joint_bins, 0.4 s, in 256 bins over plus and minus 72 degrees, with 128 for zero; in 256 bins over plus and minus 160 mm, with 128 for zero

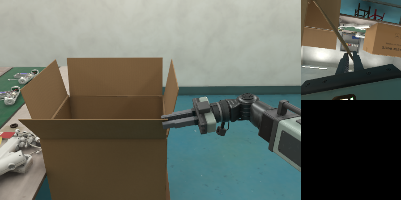R joints 100 33 80 -74 72, 180 -657 1030, 88 -44 -17, 36 86 -35, 15. Torso joints 573. Camera 592 -26 1446, -45 -79 -41, -87 50 -1

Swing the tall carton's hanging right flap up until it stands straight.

128 123 136 143 147 24 128
